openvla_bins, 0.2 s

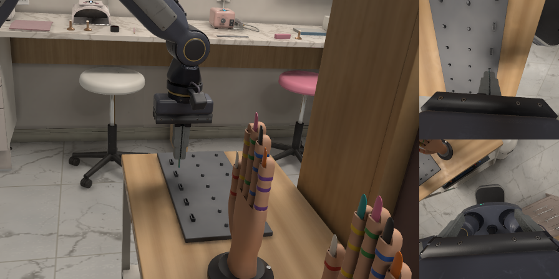R -206 -125 353, -9 91 41, -18 39 -90, 110. L -61 26 963, -9 91 41, -97 2 -26, 1. Camera 493, 9 -91 -41

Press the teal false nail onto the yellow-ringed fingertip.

128 128 128 128 128 128 255 140 114 97 128 128 128 0
